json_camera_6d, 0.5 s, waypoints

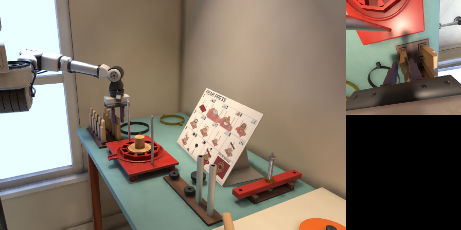R -261 26 1383, -2 94 33, -88 15 -46, 30. Base. Camera 1349, 2 -95 -32
{"arm": {"position": [-0.261, 0.026, 1.383], "rotation": [0.483, 0.296, -0.824, -0.875, 0.147, -0.460], "gripper": 0.030}, "base": [0.000, 0.000, 0.000]}

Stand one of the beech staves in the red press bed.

{"arm": {"position": [-0.261, 0.026, 1.383], "rotation": [0.483, 0.296, -0.824, -0.875, 0.148, -0.460], "gripper": 0.000}, "base": [0.000, 0.000, 0.000]}
